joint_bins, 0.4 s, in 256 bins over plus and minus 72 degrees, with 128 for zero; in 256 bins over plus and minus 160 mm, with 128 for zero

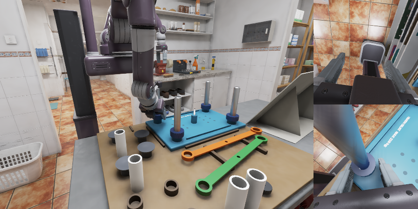R joints 91 39 62 89 49 37 -10, 159 -314 922, 47 51 -72, 74 -68 0, 58. L joints -1 23 13 106 0 38 1, 437 180 1137, 0 0 -100, 0 -100 0, 94. Torso joints 874. Base. Camera -108 -884 1192, 40 86 -32, 90 -43 -2

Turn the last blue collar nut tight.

122 124 136 129 140 126 120 152 128 128 128 128 128 128 128 255 128 128 128 128
